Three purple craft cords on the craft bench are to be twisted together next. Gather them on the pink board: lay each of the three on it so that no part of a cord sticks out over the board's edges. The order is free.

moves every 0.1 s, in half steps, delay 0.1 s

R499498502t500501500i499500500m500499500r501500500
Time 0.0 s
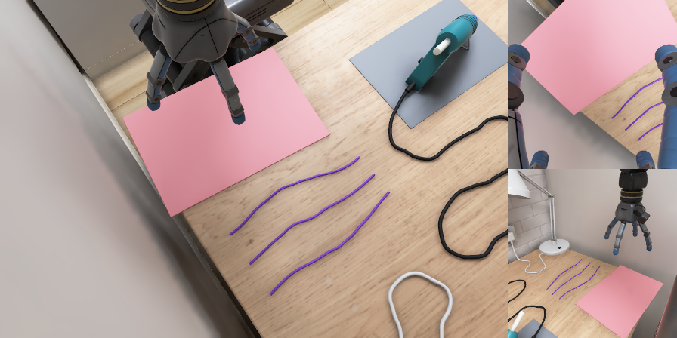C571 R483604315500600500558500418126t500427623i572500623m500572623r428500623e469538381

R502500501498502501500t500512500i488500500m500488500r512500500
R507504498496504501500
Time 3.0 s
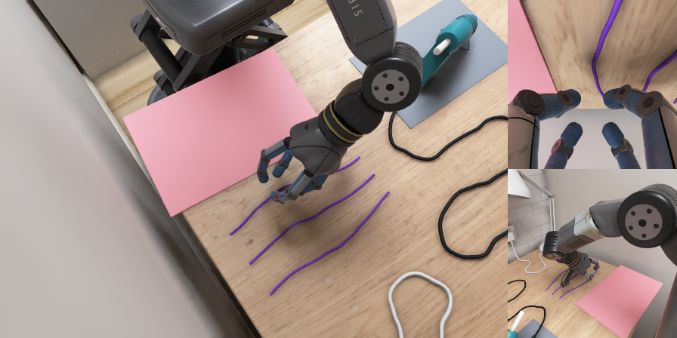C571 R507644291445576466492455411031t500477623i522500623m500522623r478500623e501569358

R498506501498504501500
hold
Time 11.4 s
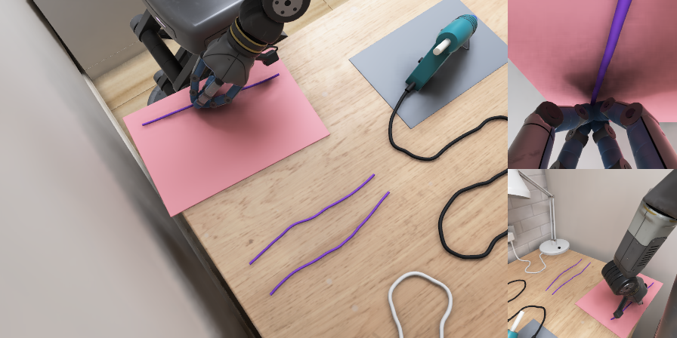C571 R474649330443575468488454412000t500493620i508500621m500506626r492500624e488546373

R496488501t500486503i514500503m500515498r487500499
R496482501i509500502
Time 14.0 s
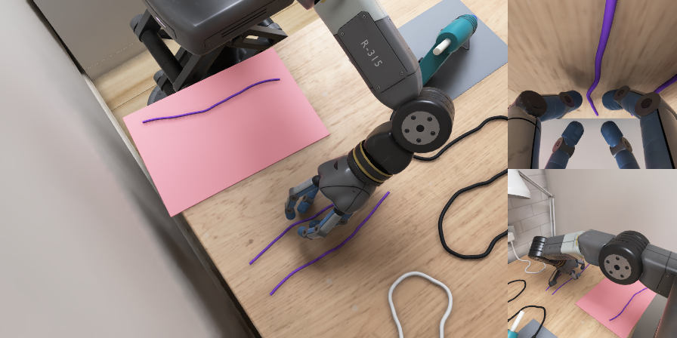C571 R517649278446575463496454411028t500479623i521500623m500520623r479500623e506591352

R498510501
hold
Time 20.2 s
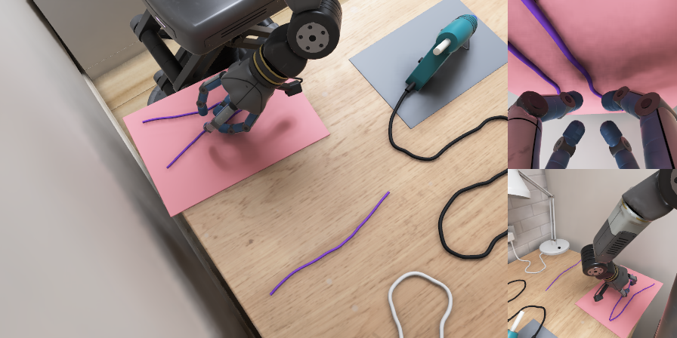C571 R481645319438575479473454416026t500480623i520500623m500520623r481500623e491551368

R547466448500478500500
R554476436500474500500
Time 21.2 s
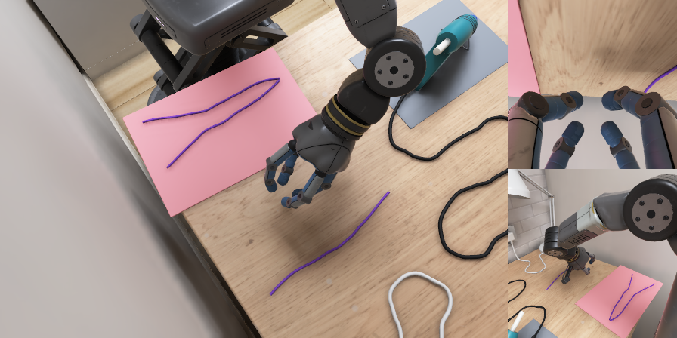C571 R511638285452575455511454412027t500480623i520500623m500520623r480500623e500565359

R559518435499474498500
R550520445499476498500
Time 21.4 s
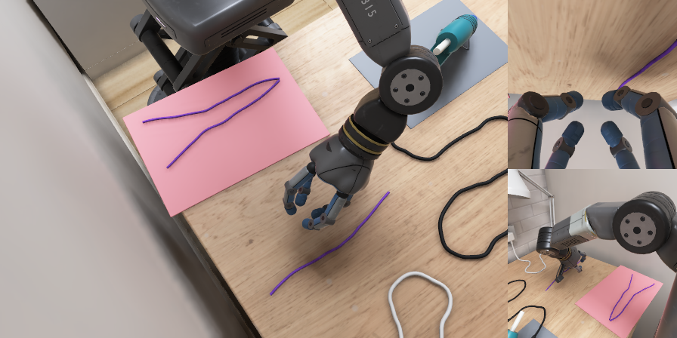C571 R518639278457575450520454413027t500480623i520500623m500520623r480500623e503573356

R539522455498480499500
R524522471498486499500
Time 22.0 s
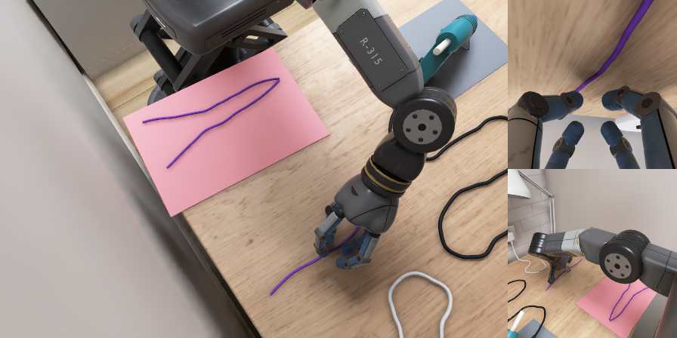C571 R528646266466576444533454418027t500480623i520500623m500520623r480500623e506591351

hold
R499508502
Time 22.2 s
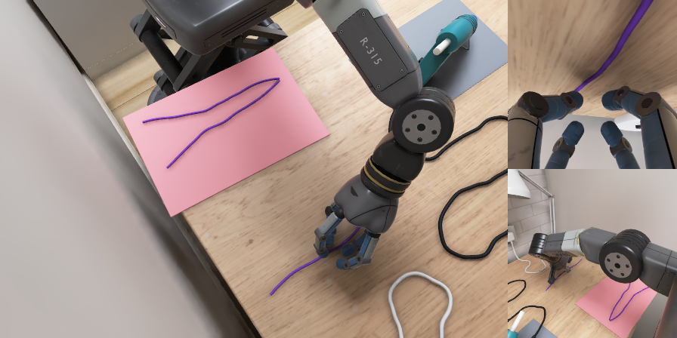C571 R528646266466575444533454418027t500480623i520500623m500520623r480500623e506590352

R499518502500498500500
R498520501
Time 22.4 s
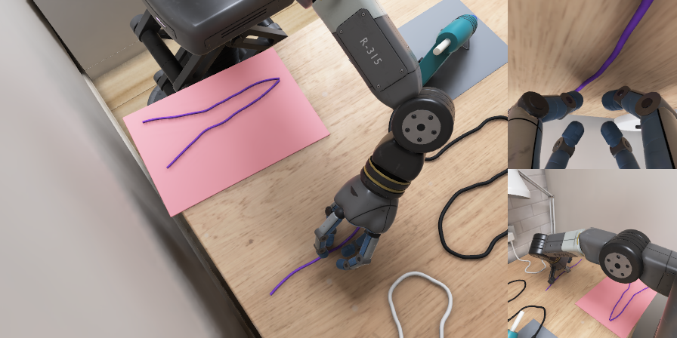C571 R528647266466575443534454418027t500480623i520500623m500520623r480500623e506591351

R497516503
R496510507500504500500
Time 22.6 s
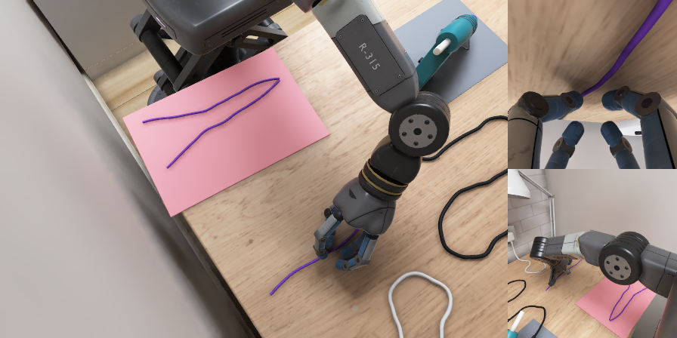C571 R528649266467575443534454418027t500480623i520500623m500520623r480500623e506592351

R492504514500510500500
R488502522500516500500
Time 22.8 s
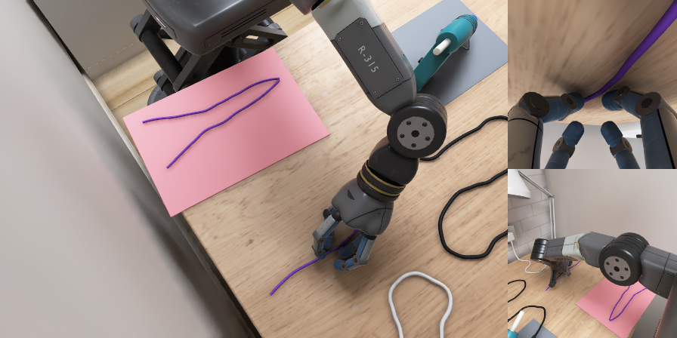C571 R528650266466575443533453418025t500482623i520500623m500520623r480500623e506592351

R484502529501522498500t500497501i501500501
R480502536500526500500t500496501
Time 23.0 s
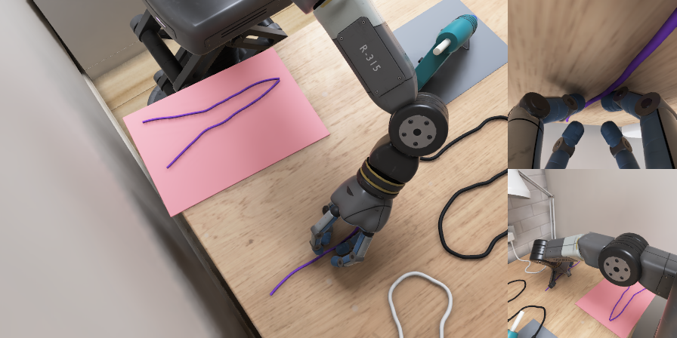C571 R526650269462575446527453416024t500483622i519500622m500520623r480500623e507591352

R477500539502528501500
R477500539502530501500t500495501
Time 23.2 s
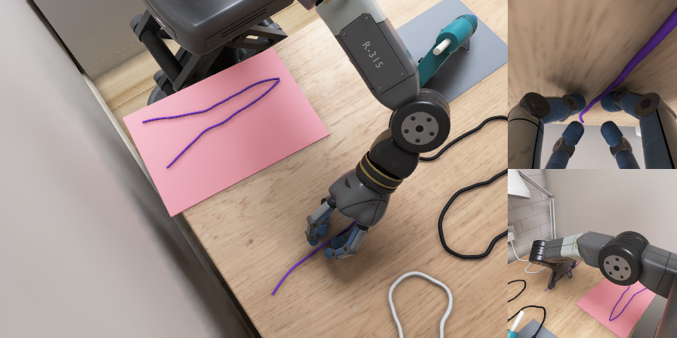C571 R525650272458575449520453414024t500483622i519500622m500520623r480500623e507591352

R477502539500530500500i502500501
R477502539500530500500t500495502
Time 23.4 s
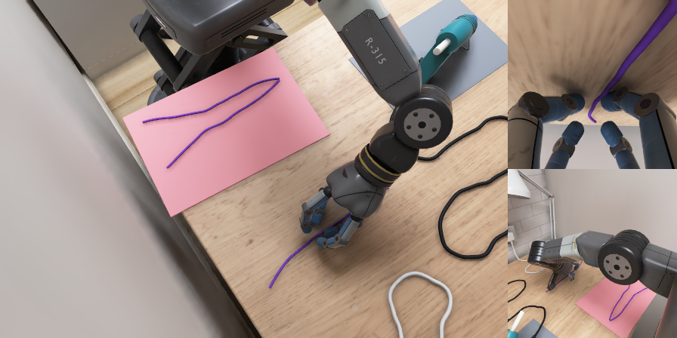C571 R522650277452575455508453412025t500482622i519500623m500520623r480500623e508589353

R478500537502528501500i502500502
R481502532502524501500t500494502
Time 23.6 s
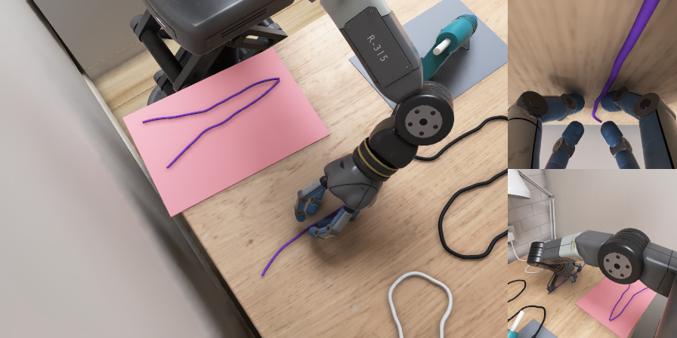C571 R520650280447575460499453412025t500481622i519500623m500520623r480500623e508588353

R485502525500518500500t500495502i502500501
R490502516500510500500t500495502
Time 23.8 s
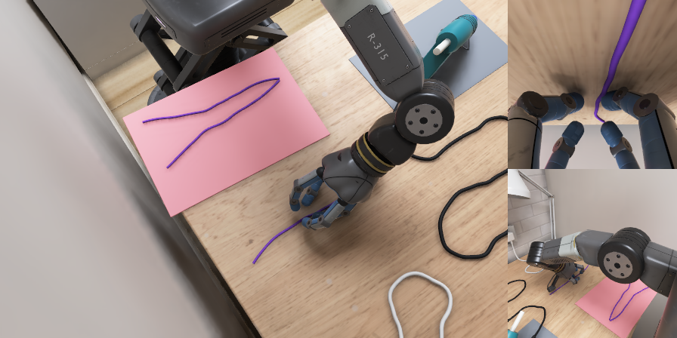C571 R518650283444575465492453412026t500481622i519500624m500520623r480500623e508588354

Ri503500501
R497502505t500494503
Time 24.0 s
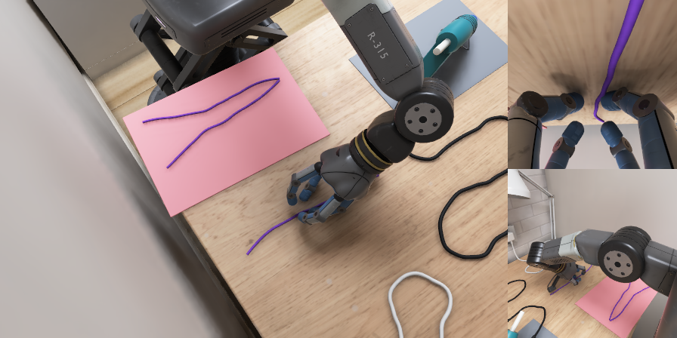C571 R518650284444575466490453412026t500481622i520500623m500520623r480500623e508587354

hold
Rt500501502i495500500m500495500r505500500
R498506506t500504501i494500500
R498508506t500505500i494500499m500495500r505500500
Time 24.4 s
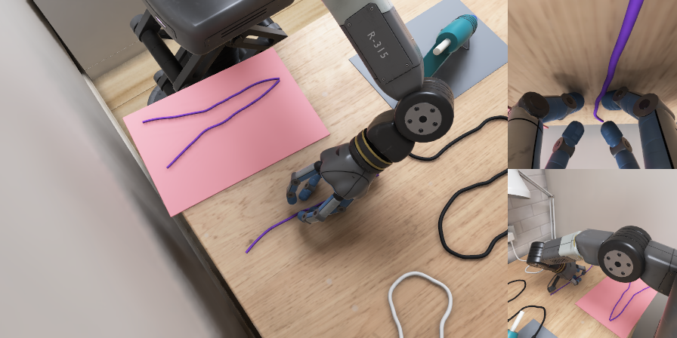C571 R518650285444575466490453412023t500482623i518500624m500519623r481500623e508587354

R499506502t500505500i494500499m500495500r505500500
R501506502t500504500i495500500m500495500r505500500
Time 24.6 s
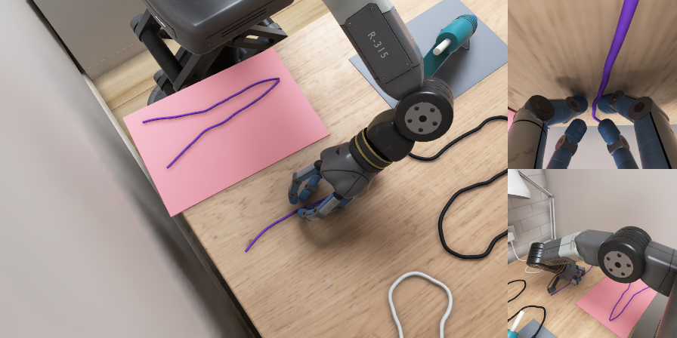C571 R518651285444575466490453412015t500487623i514500623m500516623r484500623e508588354

R501508504t500503501m500495500r505500500
R501510504t500503501i496500501m500494500r506500500
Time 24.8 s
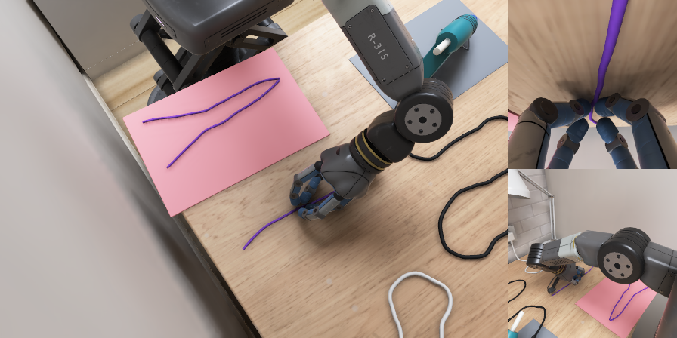C571 R518651285443575466490453412010t500490622i511500623m500514623r486500623e508588354

R501512504t500503501i497500501m500494500r506500500
R501514504t500503501i496500501m500494500r506500500
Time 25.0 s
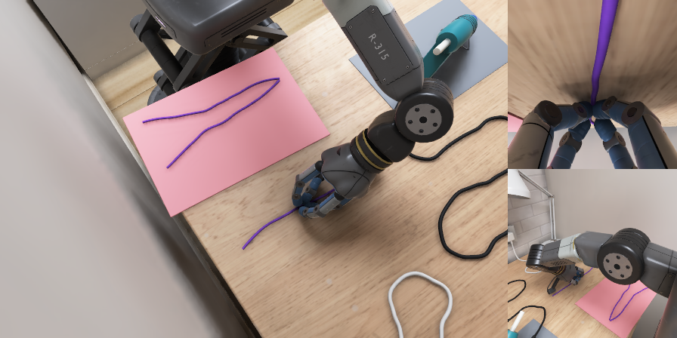C571 R518652285444575466490453412003t500493622i507500623m500510624r490500624e508589354

R501514504t500498500i501500500m500493499r507500499
R501516504t500498500m500491501r509500501
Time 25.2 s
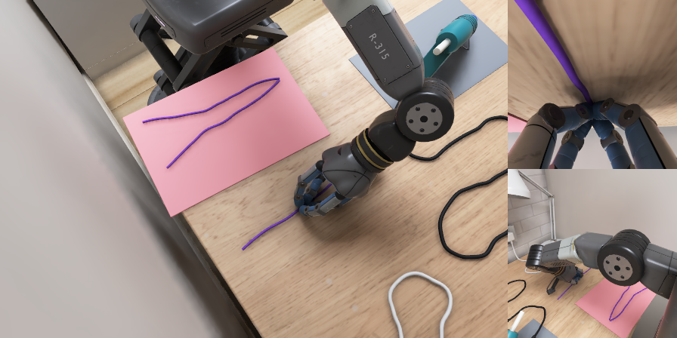C571 R519652285443575466490453413001t500494623i507500623m500509624r491500624e508589354

Rm500491500r510500500
Rt500499501i499500500m500490498r510500498
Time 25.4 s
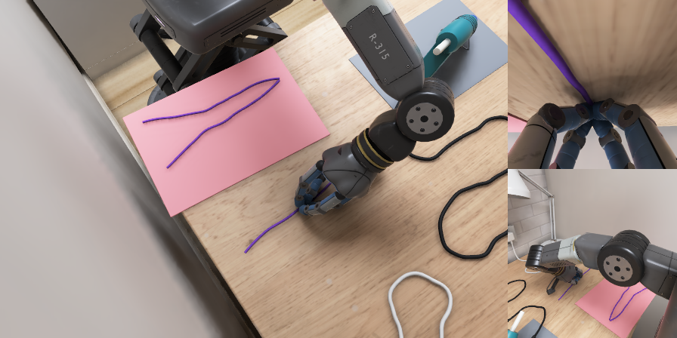C571 R519652285443575466490452413000t500494622i507500622m500508627r492500627e509590354

Rt500510494i484500490m500477482r523500482
R501512504t500520486i470500476m500464465r536500464
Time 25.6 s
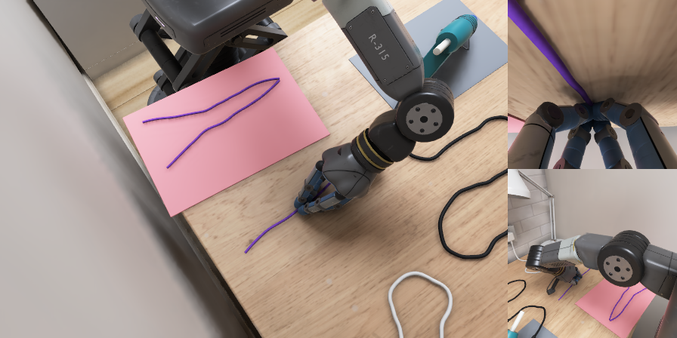C571 R519652285443575466490452413000t500494622i507500622m500507628r493500628e509590354

R501504504t500527477i463500462m500459450r542500449
R500492506m500460454r541500453
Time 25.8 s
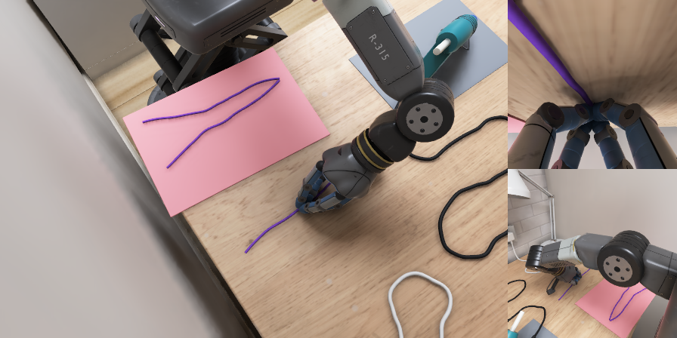C571 R519652285443575466490453413000t500495621i506500622m500504625r495500625e509589354

R498480506
R496466507t500524480i465500467m500462460r539500459
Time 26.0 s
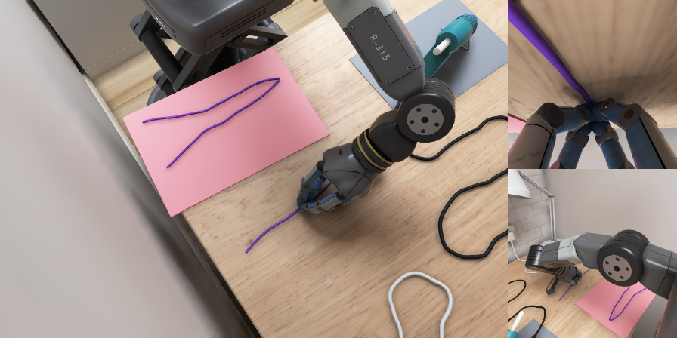C571 R519651285443575466490453412000t500495621i506500622m500504624r495500625e508588354

R492462508t500519486i471500476m500468470r533500469
R489464510t500513491i478500485m500475480r526500479
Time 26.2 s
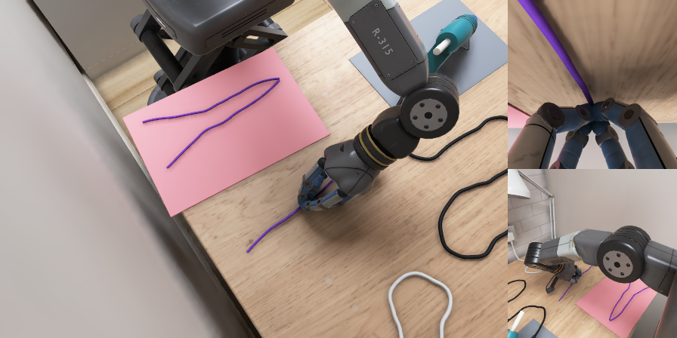C571 R519648286443575466490453412000t500495621i506500622m500504624r495500625e508586355

R492478508t500512493i480500487m500477483r524500482
R497490503
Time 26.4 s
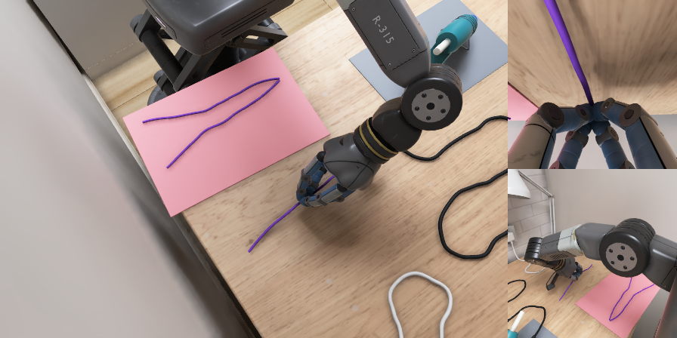C571 R518644287444575466490453412000t500495621i506500622m500505625r494500625e507581356

R499496502m500476482
hold
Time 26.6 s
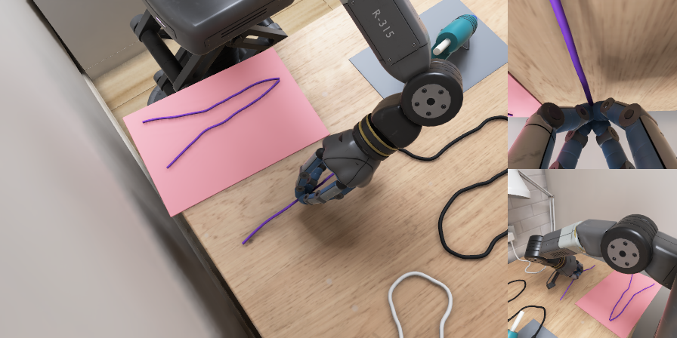C571 R518644287444575467490453412000t500495622i507500622m500505625r494500625e507581356

hold
R495472503500502500500
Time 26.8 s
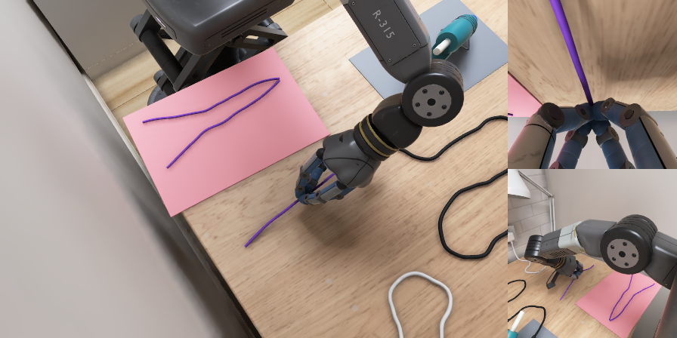C571 R518644287443575467490453412000t500495622i507500622m500505625r494500625e507581356

R492446508
R475434522500504500500
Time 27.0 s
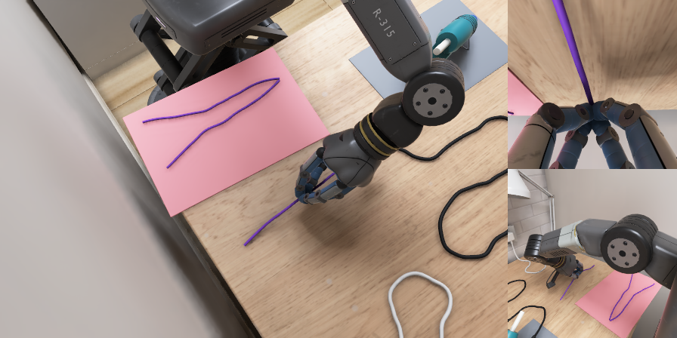C571 R517640287443575467489453412000t500495622i507500622m500505625r494500625e506578356

R457432536500506500500
R436448547500508500500t500514491i478500485m500474480r527500480
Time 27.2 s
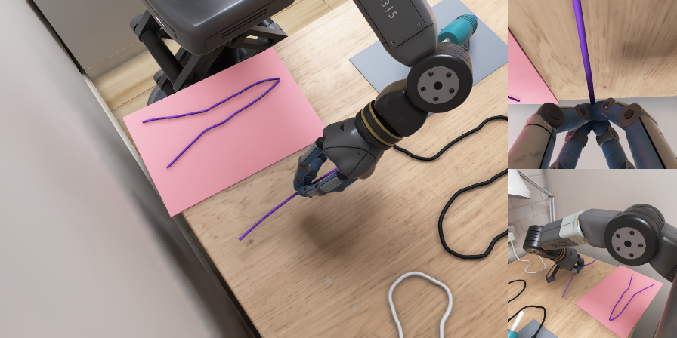C571 R514633290443575468488453412000t500495622i507500622m500505625r494500625e503568359

R421468553502508501500t500517488i474500480m500470475r531500475
R420488557502508501500t500519486i471500476m500467471r534500470
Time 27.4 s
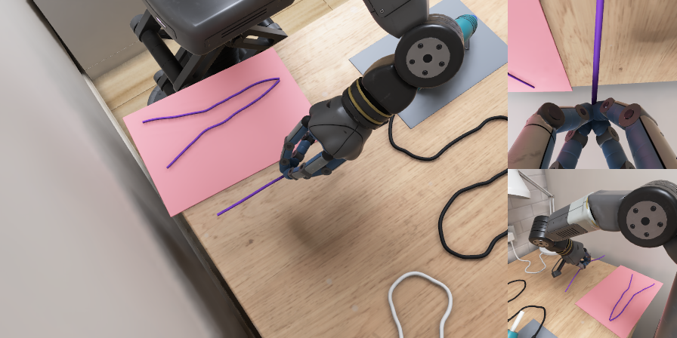C571 R506628296442575469485453413000t500495622i506500622m500505625r494500625e498559363

R424504560500508500500t500522483i468500471m500464465r537500465
R438528560500508500500t500524481i465500467m500462461r539500460
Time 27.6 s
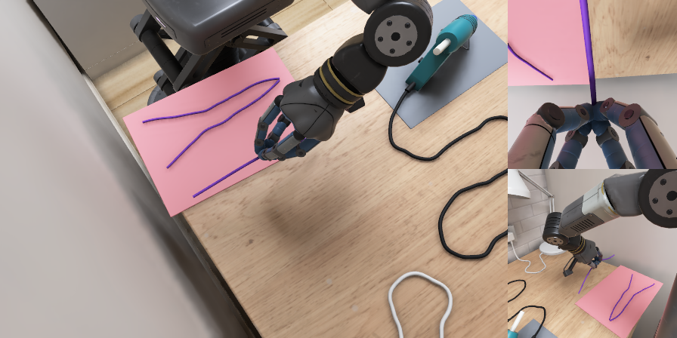C571 R498628302441576471483453413000t500495622i506500622m500505624r494500625e493553367

R451550559502510501500t500526478i463500463m500460456r541500455
R468564543
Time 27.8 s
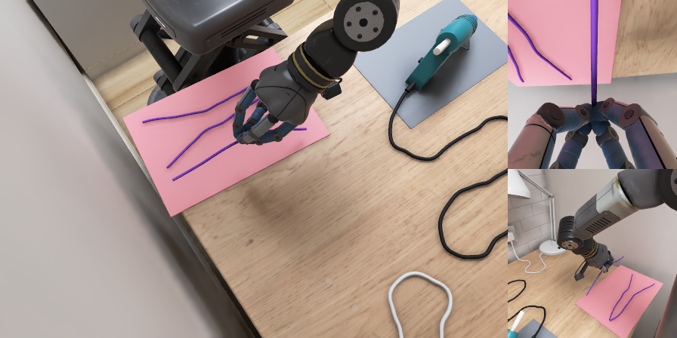C571 R493630307441576472481453414000t500495621i506500622m500504624r494500625e492551369

R481572524500504500500
R491562512t500522483i468500472m500465466r536500465
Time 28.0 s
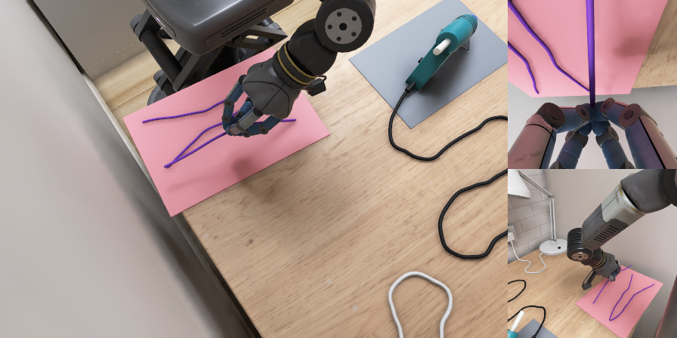C571 R489638312440575474479454414000t500495621i506500622m500504624r495500625e492551368

R496546507t500516489i474500481m500471476r530500475
R499530504t500512493i480500487m500477483r524500483
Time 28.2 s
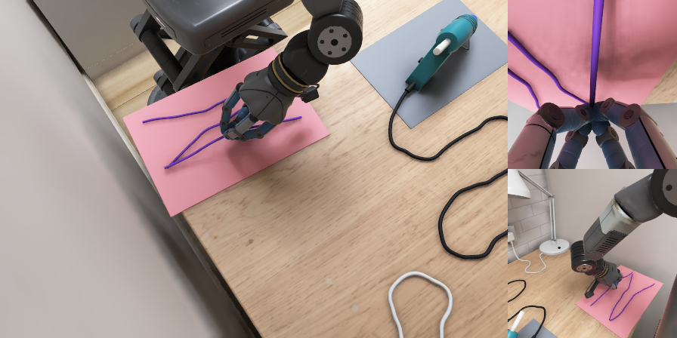C571 R488646313439575474478453414000t500495622i506500622m500504624r495500625e494555365

R499516502
R499506502r525500482
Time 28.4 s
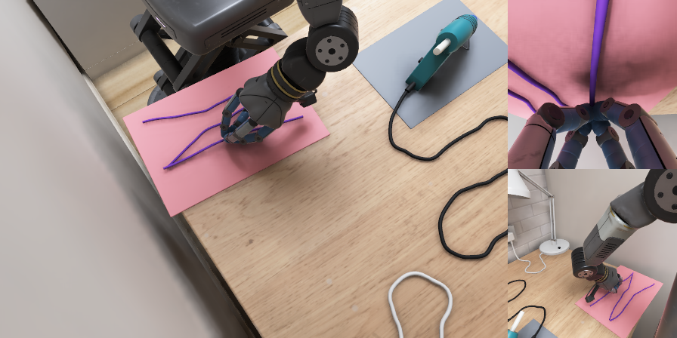C571 R488649313439575474478453414000t500495622i506500622m500505624r494500625e495556365

hold
hold
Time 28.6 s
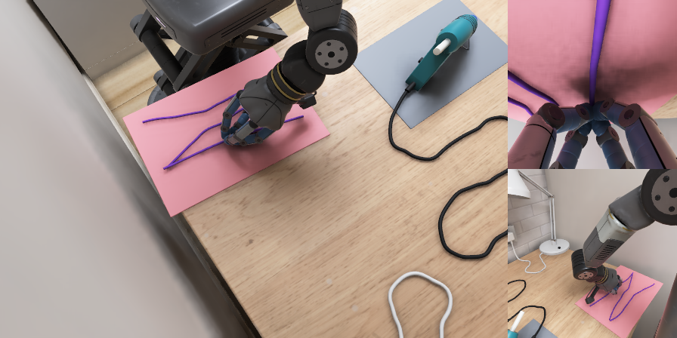C571 R488650313440575474478453414000t500494622i507500622m500505624r494500625e495556364

hold
R498496499t500509494i483500489m500480486r521500485
R496492499t500496498i499500496m500497494r504500493
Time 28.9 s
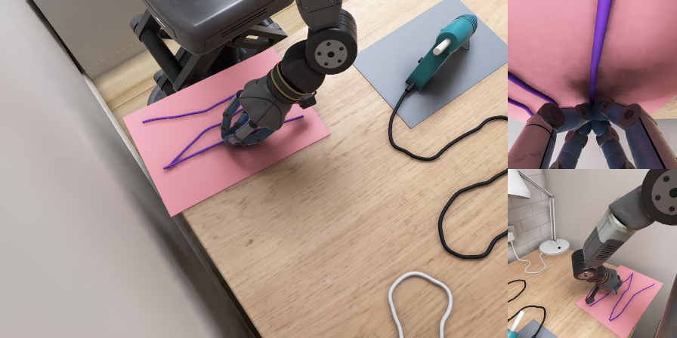C571 R488650313440575474478453414000t500494622i507500622m500505625r494500625e495556364

R496490501t500482501i517500500m500517498r484500498
R496490501t500480502i523500501m500524499r477500499
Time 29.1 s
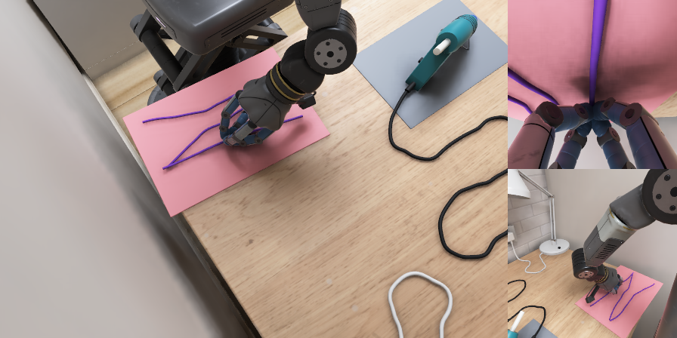C571 R488649313440575474478453414003t500490621i509500621m500507622r492500623e495556364

R496486501t500479502i522500502
R496480501
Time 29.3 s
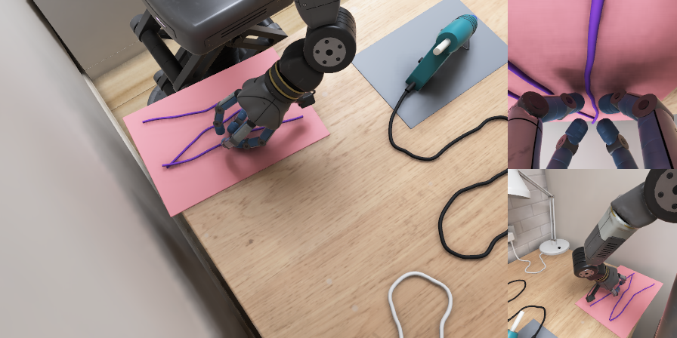C571 R487648313440575474478453414034t500476623i524500623m500523623r477500623e494555365

R498464501t500494500i506500500
R499448504
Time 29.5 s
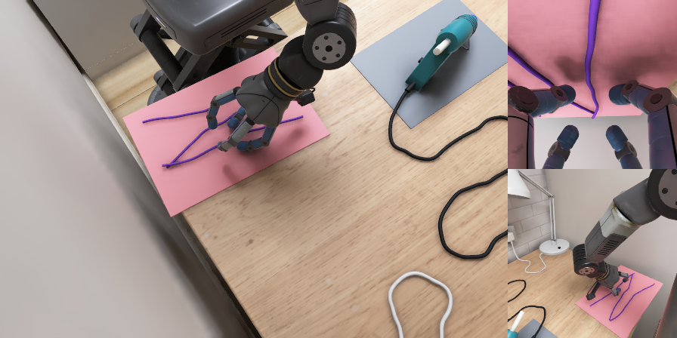C571 R487646313440575474478453414044t500471623i529500623m500528623r472500623e494554365

R498430508
R496418514
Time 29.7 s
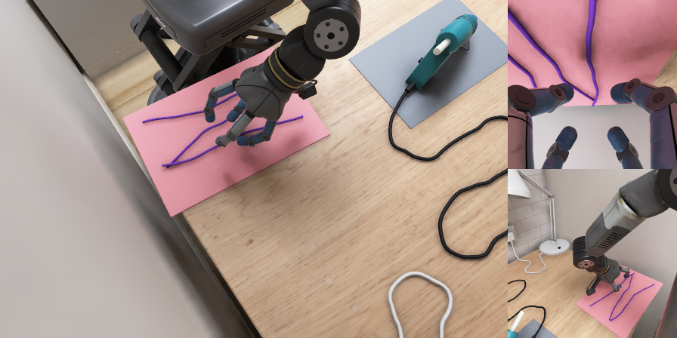C571 R487637314440576474478453414046t500470623i530500623m500529623r471500624e491550370

R493412517t500501500
R490412520
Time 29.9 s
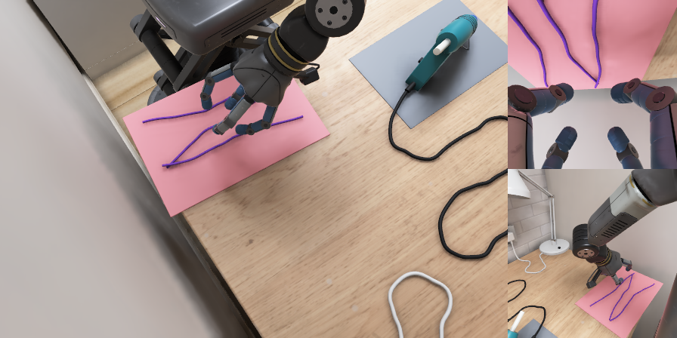C571 R486628315440576474478454414046t500470623i530500623m500529623r471500624e487545374

R486424521
R486438521
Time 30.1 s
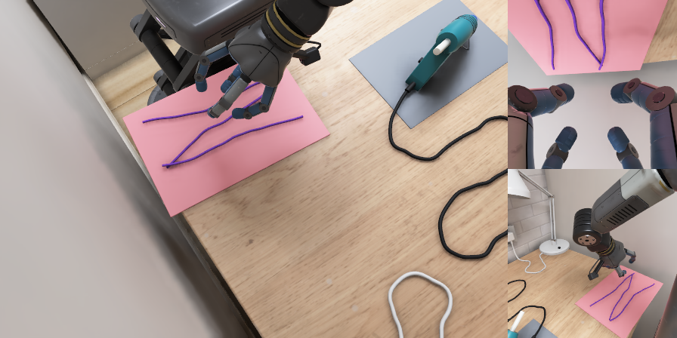C571 R485619318440576474478454414045t500470623i530500623m500529623r471500624e484542379

R488454515
R491470510
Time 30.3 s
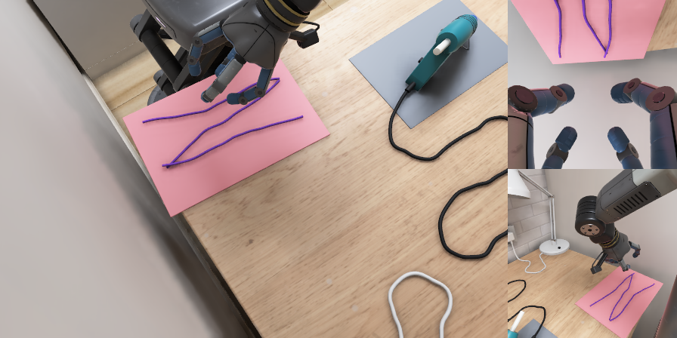C571 R484615319440576474478454414045t500470623i530500623m500529623r471500624e483541381

R494484507
hold
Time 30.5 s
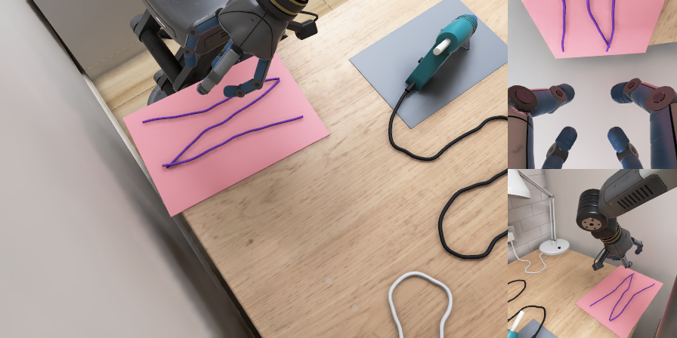C571 R483613320440576474478454414045t500470623i530500623m500529623r471500624e481539383

hold
hold
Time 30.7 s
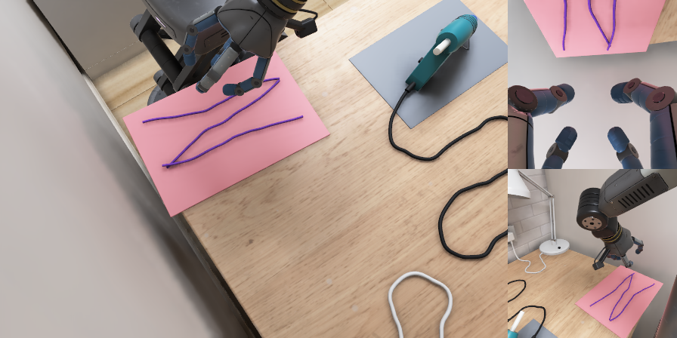C571 R483613320440576474478454414045t500470623i530500623m500529623r471500624e481539383

hold
hold
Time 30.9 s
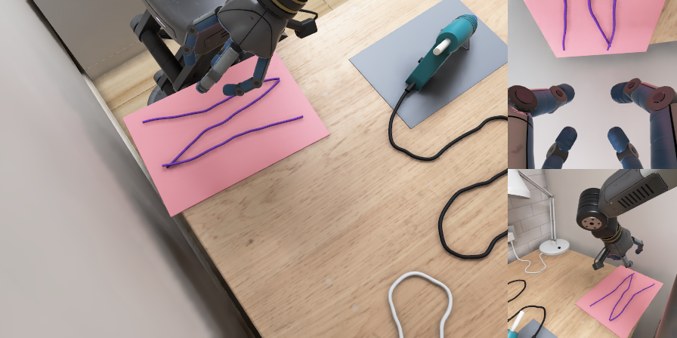C571 R483613320440576474478454414045t500470623i530500623m500529623r471500624e481539383

hold
hold
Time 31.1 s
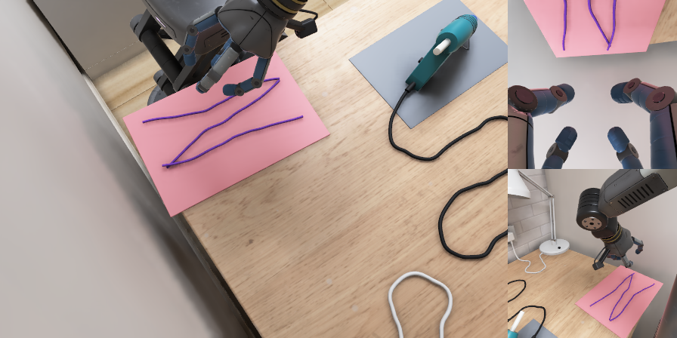C571 R483613320440576474478454414045t500470623i530500623m500529623r471500624e481539383

hold
hold
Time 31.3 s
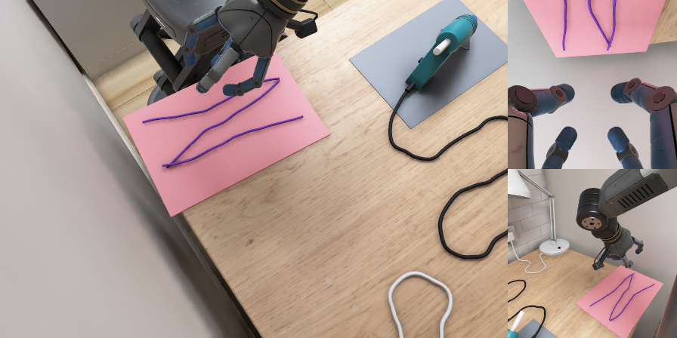C571 R483613320440576474478454414045t500470623i530500623m500529623r471500624e481539383

done
